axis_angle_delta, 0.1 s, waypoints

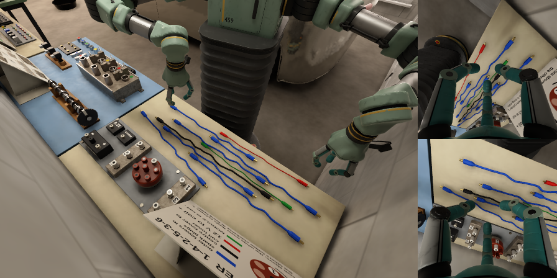R 387 -138 1008, -6 -13 -99, 47 87 -14, 51, tips 0 -34 147, 29 17 146, -29 17 146. L 461 439 1009, 0 0 -100, 70 72 -1, 33, tips 0 24 146, 21 -12 147, -21 -12 147. Base. Camera 889 219 1535, -55 -23 -80, -41 91 2

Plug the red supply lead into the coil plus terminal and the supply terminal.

right position: -0.6 0.0 0.1; rotation: -0.46 0.88 0.07 0.8; gripper: 5.2; thumb: 0.0 0.0 -0.1; index: 0.0 0.0 0.0; middle: 0.0 0.0 0.0
left position: 0.0 -0.1 0.0; gripper: 3.3; index: 0.0 0.0 0.0; middle: 0.0 0.0 0.0
base: 0.0 0.0 0.0
